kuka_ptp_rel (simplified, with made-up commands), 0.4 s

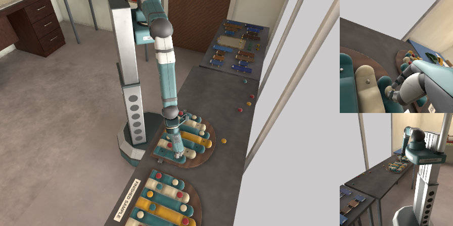R joints 93 82 71 -10 0, 36 -650 52, 0 0 -100, -6 -100 0, 1, tips 15 34 124, 16 57 125, 6 44 74. Torso joints 864. Base. Camera -189 -1177 997, 21 64 -74, 96 -29 2

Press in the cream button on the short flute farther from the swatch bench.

PTP_REL {A1 -0.01, A2 3.16, A3 -3.58, A4 0.57, A5 0.00}
GRIP(0.0)
SET_thumb({thumb_x -0.1, thumb_y 2.1, thumb_z 0.0})
SET_index({index_x -0.5, index_y -2.4, index_z -0.2})
SET_middle({middle_x -0.3, middle_y 0.1, middle_z -4.6})
